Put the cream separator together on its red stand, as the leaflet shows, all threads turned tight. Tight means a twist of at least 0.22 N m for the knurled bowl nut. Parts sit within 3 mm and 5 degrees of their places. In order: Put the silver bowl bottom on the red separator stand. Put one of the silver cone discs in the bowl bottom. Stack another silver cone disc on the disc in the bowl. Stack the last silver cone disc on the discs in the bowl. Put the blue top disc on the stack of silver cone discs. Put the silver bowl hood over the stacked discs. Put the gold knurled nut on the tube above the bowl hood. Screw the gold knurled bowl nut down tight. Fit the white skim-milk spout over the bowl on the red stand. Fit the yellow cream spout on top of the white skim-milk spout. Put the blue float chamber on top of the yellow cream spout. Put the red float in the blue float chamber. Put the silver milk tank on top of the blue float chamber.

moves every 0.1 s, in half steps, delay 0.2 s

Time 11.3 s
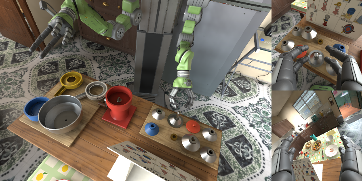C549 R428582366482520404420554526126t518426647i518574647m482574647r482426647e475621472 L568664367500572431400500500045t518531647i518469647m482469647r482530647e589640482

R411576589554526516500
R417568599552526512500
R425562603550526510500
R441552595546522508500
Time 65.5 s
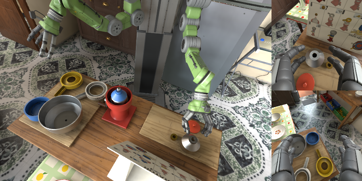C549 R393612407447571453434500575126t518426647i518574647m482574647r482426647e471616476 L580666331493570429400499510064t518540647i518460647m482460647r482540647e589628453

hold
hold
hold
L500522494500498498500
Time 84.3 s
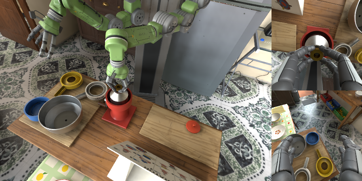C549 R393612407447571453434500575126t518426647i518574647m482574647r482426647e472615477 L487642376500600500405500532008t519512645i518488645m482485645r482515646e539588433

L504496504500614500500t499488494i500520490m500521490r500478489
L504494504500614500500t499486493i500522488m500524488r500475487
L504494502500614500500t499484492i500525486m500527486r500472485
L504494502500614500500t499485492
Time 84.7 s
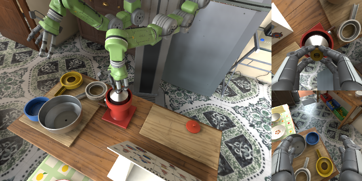C549 R393612407447571453434500575126t518426647i518574647m482574647r482426647e472615477 L487642376500600500456500590007t519511644i518488645m482486645r482514645e539591432

L504494504500612502500
L504494504500612502500
L504494502500614500500
L504494502500614500500
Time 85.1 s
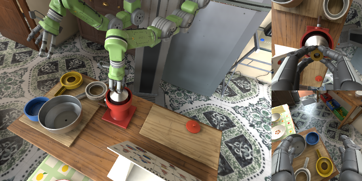C549 R393612407447571453434500575126t518426647i518574647m482574647r482426647e472615477 L487642376500600500527500596005t519510644i518489644m482486645r482514645e539594432

L504494502500614500500
L504494502500614500500
L504494502500614500500
L504494502500614500500
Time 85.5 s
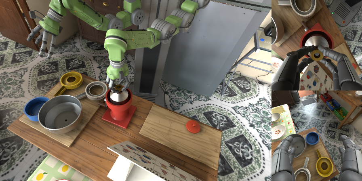C549 R393612407447571453434500575126t518426647i518574647m482574647r482426647e472615477 L487643376500600500594499535004t520510644i518489644m482486645r482514645e538596431

L504494502500614500500
L504494502500612500500
L504494502500612500500
L502494502500614500500
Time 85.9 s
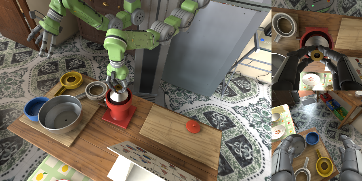C549 R393612407447571453434500575126t518426647i518574647m482574647r482426647e472615477 L487643376501600500589499454004t520510643i518489644m482486645r482514645e538599431

L502492502500614500500
L502492502500614500500
L502494502500614500500
L502492502500614500500
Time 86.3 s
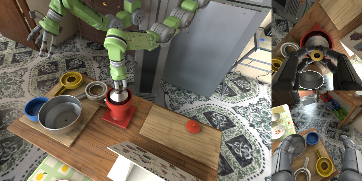C549 R393612407447571453434500575126t518426647i518574647m482574647r482426647e472615477 L487643376501600500526500404004t520510643i518489644m482486645r482514645e538601431

L502492502500614500500
L502492502500614500500
L502492502500606500500
L502492504500568500500
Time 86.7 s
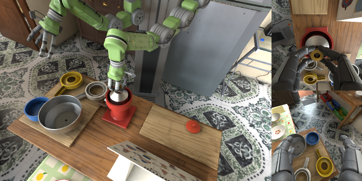C549 R393612407447571453434500575126t518426647i518574647m482574647r482426647e472615477 L487643376500600500446500416004t520510643i518489644m482486645r482514645e537602430

hold
hold
hold
L502494504t499489494i500521489m500523488r500475487
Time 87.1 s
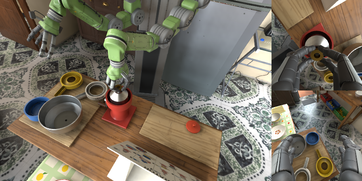C549 R393612407447571453434500575126t518426647i518574647m482574647r482426647e472615477 L487643376500600500417500444004t520510643i518489644m482486645r482514645e537602430

Lt499498499i500508496m500511495r500488494
L502494504498498502500t499510502i500493501m500495500r500503500
L504496504498488502500t499513503i500487502m500490502r500509501
L504496504500450500500t499514503i500487502m500490502r500510501
L504500504502412500500t499507501i500489502m500492501
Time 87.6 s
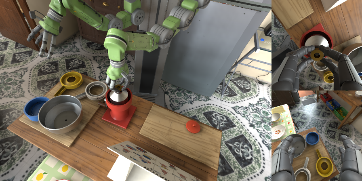C549 R393612407447571453434500575126t518426647i518574647m482574647r482426647e472615477 L487642376500600499418499442014t519515645i518485645m482483645r482517646e537603430

L502500502500392500500t500502500i500497500m500497500r500503500
L504500502500388498500t500499500m500500499
L504498504500388500500i500502500m500501500r500499500
L504498504500390500500
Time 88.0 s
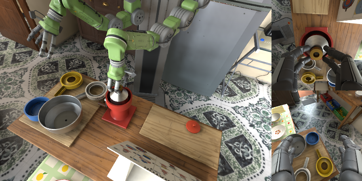C549 R393612407447571453434500575126t518426647i518574647m482574647r482426647e472615477 L487642376500600499469500405034t518525647i518475647m482475647r482525646e537601431

L504500504500390500500
L504498502500388500500e500490500
L502498502500388500500
L504498502500388500500
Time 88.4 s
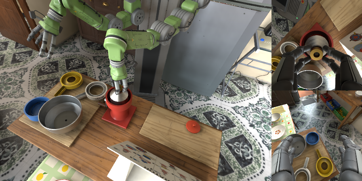C549 R393612407447571453434500575126t518426647i518574647m482574647r482426647e472615477 L487642376501600500548500412032t518524647i518476647m482476647r482524646e538599431

L504498504500388500500
L504498504500388500500
L502496502500388500500e500486502
L502498502500388500500
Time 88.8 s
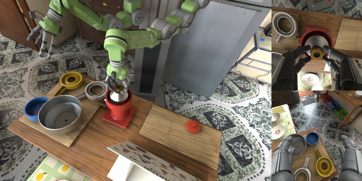C549 R393612407447571453434500575126t518426647i518574647m482574647r482426647e472615477 L487643376501600501597499475032t518524647i518476647m482476647r482524646e538596431

L504500504500388500500
L504498502498390500500
L504498502498388500500e502486502
L502498504500388502500
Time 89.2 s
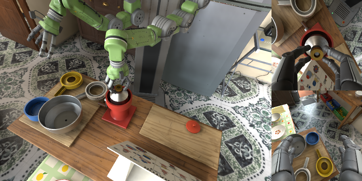C549 R393612407447571453434500575126t518426647i518574647m482574647r482426647e472615477 L487642376500600501584499554032t518524647i518476647m482476647r482524646e539592431

L502498504500388502500e502490500
L504498502500388500500e500494500
L504496502500388500500e498498498
L502498504500388500500
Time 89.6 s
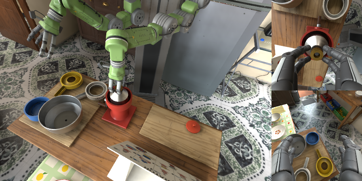C549 R393612407447571453434500575126t518426647i518574647m482574647r482426647e472615477 L487642376499600501518500598032t518524647i518476647m482476647r482524646e539590432

Re498498498 L502498504500388500500e498500500
L502498502498390500500e498504500
L504498502498390500500e498502500
R502496502500500502500 L504496504500396500500
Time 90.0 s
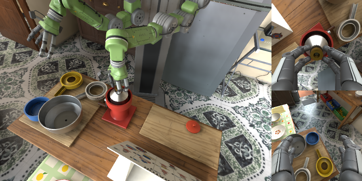C549 R393612407447571453434500575126t518426647i518574647m482574647r482426647e472614477 L487642376500600500440499580032t518524647i518476647m482476647r482524646e540589432

L504500504500432500500e498492500
hold
L502498502500496500500
hold
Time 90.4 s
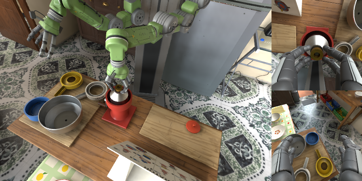C549 R393612407447570453434500575126t518426647i518574647m482574647r482426647e472614477 L487642376500600500405500532032t518524647i518476647m482476647r482524646e540588433

hold
hold
hold
L504498504
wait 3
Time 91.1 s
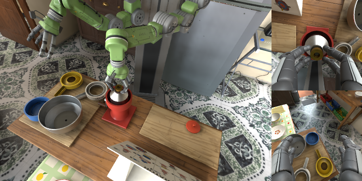C549 R393612407447570453434500575126t518426647i518574647m482574647r482426647e472615477 L487642376500600500405500532032t518524647i518476647m482476647r482524646e540588433

Lt500494500i500506500m500506500r500495500
Lt500488500i500512500m500511500r500489500
L502498504500502500500t500488500i500512500m500512500r500488500
Lt500496499i500505499m500505499r500495499
L504498504500504500500t500492496i500512494m500512494r500489495
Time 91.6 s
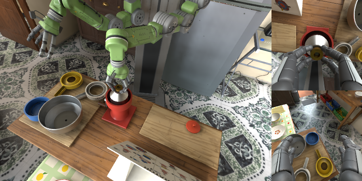C549 R393612407447570453434500575126t518426647i518574647m482574647r482426647e472615477 L487642376500600500405500532017t519516647i518483647m482482647r482518647e540588433

L504498504500512500500t500489494i500517491m500518491r500484492
L504498502500548500500
Re498498498 L502496502500588502500t499488494i500518492m500518492r500483492e498520496
L502494504500610502500t499488494i500518491m500518492r500482492
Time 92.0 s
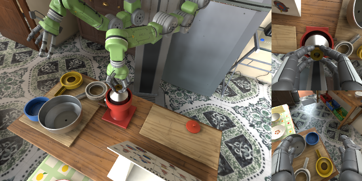C549 R393612407447570453434500575126t518426647i518574647m482574647r482426647e472615477 L487643376500600500408500540011t519513646i518487645m482486645r482514645e540588433

L502494504500614500500t499486493i500521489m500521490r500479490
L502494502500614500500t499484492i500524487m500524488r500477488
L502494504500614502500t499482491i500527486m500526486r500474486
Re498498498 L504494504500614502500e496520494
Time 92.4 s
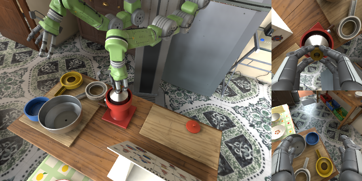C549 R393612407447570453434500575126t518426647i518574647m482574647r482426647e472614477 L487643376500600501464500593009t519512645i518487645m482487645r482513645e539592432

L504494504500614500500i500526486
L504494504500614500500
R504498504 L504494504500614500500
L504494504500614502500
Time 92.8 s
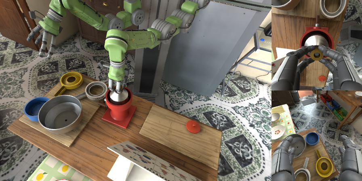C549 R393612407447570453434500575126t518426647i518574647m482574647r482426647e472614477 L487643376500600501545499589007t520511645i518488645m482488645r482513645e539596431

L504494504500612502500
L504494504500612500500
L504494504500614500500
L502494504500614500500
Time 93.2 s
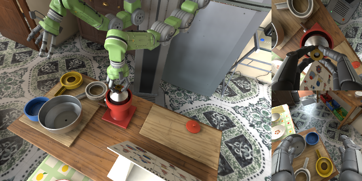C549 R393612407447570453434500575126t518426647i518574647m482574647r482426647e472614478 L487643376500600501596500528007t520511645i518488645m482488645r482513645e538599431

L504494504500614500500
L504494504500614500500
L504494504500614500500
L504494504500614500500
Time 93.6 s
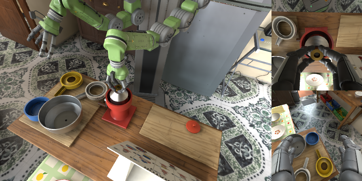C549 R393612407447570453434500575126t518426647i518574647m482574647r482426647e472614477 L487643376501600500585500447007t520511645i518488645m482488645r482513645e538600431

L504494504500614500500
L504494502500614500500t498487493i500523488m500522489r500478489
L504494502500614500500t498490495i500519491m500518492r500482492
L504494504500612500500
